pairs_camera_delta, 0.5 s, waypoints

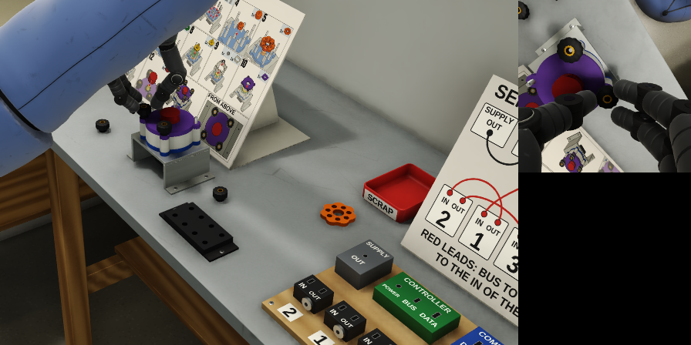R -192 -127 1403, -5 82 57, -100 -6 0, 15, tips 0 -20 177, 15 18 178, -15 18 178. Camera 832, 5 -82 -56

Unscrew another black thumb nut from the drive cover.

position x=-1 y=+1 z=-2 rotation rx=-3.1 ry=+44.5 rz=+30.9 thumb thumb_x=+0 thumb_y=+0 thumb_z=+0 index index_x=+0 index_y=+0 index_z=+0 middle middle_x=+0 middle_y=-1 middle_z=+0
